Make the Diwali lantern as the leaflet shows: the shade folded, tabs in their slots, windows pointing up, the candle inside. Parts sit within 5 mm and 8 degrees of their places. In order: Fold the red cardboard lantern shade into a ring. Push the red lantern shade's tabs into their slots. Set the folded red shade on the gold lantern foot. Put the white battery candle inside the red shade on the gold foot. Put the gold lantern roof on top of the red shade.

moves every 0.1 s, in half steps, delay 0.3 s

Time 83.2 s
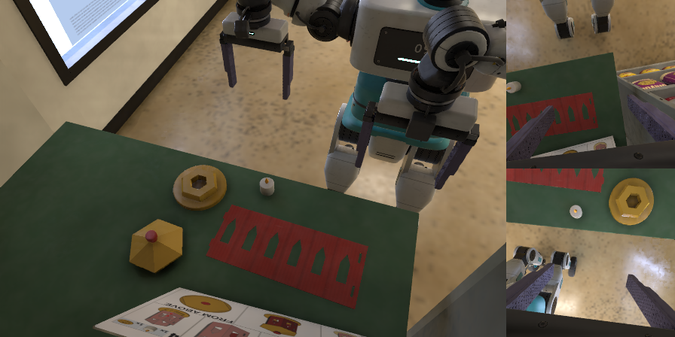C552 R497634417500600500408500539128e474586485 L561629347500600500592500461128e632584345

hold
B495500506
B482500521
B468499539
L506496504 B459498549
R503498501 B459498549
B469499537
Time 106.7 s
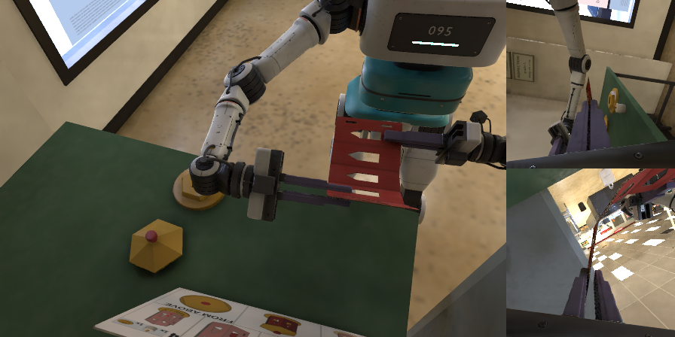C552 R538630336598500478518439577012e488634424 L569648389402501522507596529001e704664398

hold
hold
R501496506482500503500 L498494494518500497500
R503494512460500508500 L498488490540500492500
R504496520440500513500 L496482485560500487500
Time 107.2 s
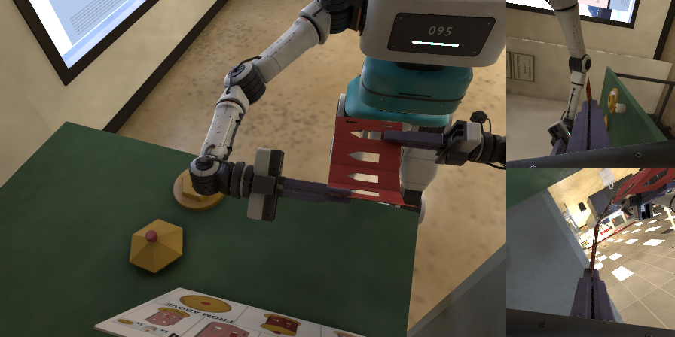C552 R538630336598500478518439577001e488634424 L569648389402501522507596529001e704664398

R505502528428500515500 L495480478572500485500e499468468
R507502532422500516500 L493480473577500482500e498464466
R508504534420500517500 L494482470580500483500e496468471
R509508535420500517500 L493482468580500483500
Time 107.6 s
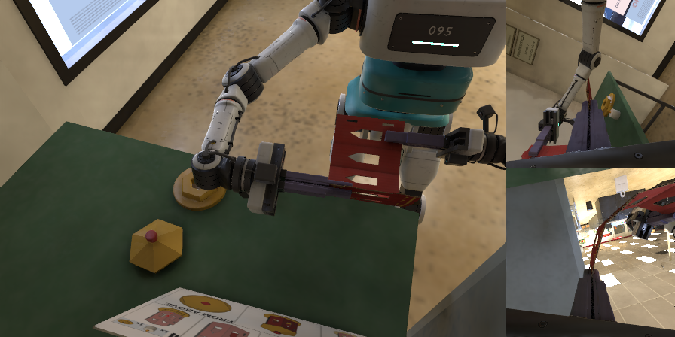C552 R539629339597500478521471593001e487636427 L568645386402500522514580559001e704661395

R509512535420500517500e490522537 L492486466580500483500
R506514534420500517500 L491488465580500483500
R507516536420498517500 L491492465580500483500
R508520534420498517500 L491494463580498483500e487488484
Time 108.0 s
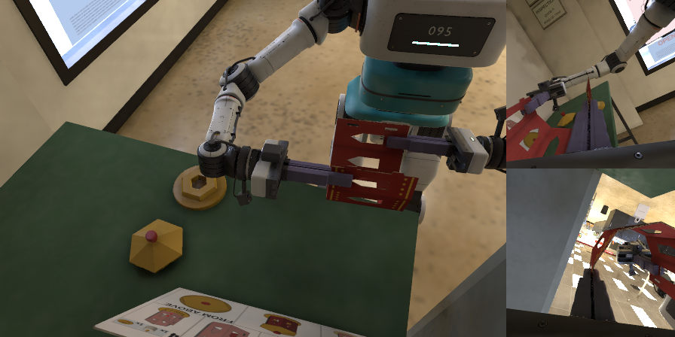C552 R540631347597500477522531592001e484642435 L566642379403501522522530593001e703653387

R507520532424498515500 L493498464575498483500e485498489
R506518524438500513500 L494500470560500487500e485508496
R503514516458500509500 L496500480543500493500
R501506508478498505500 L498500490523498497500
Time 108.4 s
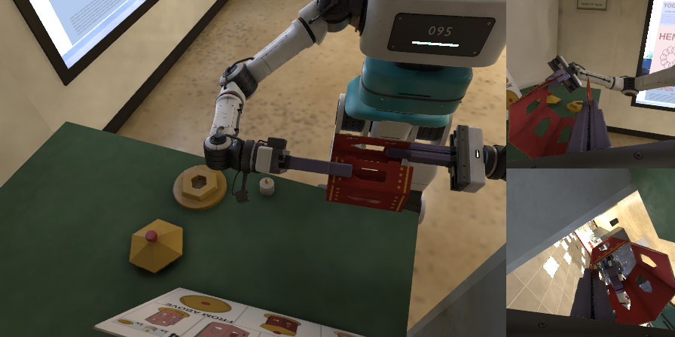C552 R542635354597500477514580558001e483647443 L564640371403501522521469593001e701648383

hold
hold
L502500499500500500500
hold
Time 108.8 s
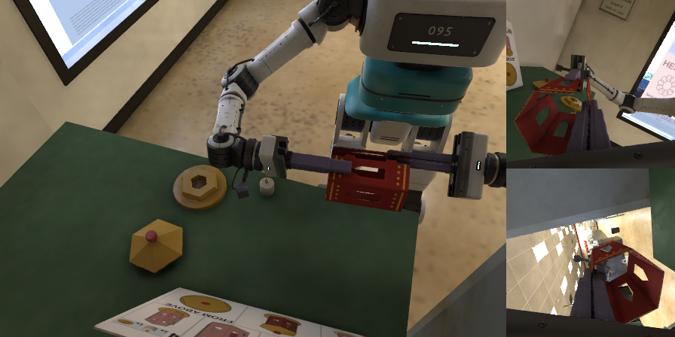C552 R543637357597500477508594534001e483651446 L563640367402500522518445581001e698648381

L501500497504500500500
L499496494516500497500
L497494488528500495500
L498494490524500496500
L500498496514500498500
